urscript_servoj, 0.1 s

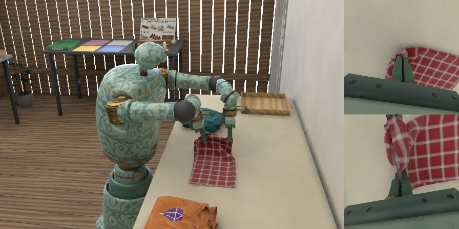R joints 113 7 -104 117 -135 93 70, 423 32 70, 32 6 -94, 25 -97 2, 3. L joints 98 17 -81 87 123 -119 -56, 543 49 99, 3 1 -100, 25 -97 0, 2. Torso joints 222. Base. Camera 857 -1534 919, -33 85 -40, 94 35 -3
servoj([1.9646, 0.1295, -1.8149, 2.0387, -2.3546, 1.6256, 1.2243]) # right
rq_move(248) # right
servoj([1.7120, 0.2966, -1.4174, 1.5251, 2.1480, -2.0828, -0.9715]) # left
rq_move(250) # left
set_torso([0.222])
set_base([0.000, 0.000, 0.0000])

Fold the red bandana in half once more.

servoj([1.9463, 0.1313, -1.8088, 2.0109, -2.3155, 1.6184, 1.1901]) # right
rq_move(243) # right
servoj([1.6816, 0.2864, -1.4142, 1.4902, 2.1366, -2.0736, -1.0070]) # left
rq_move(255) # left
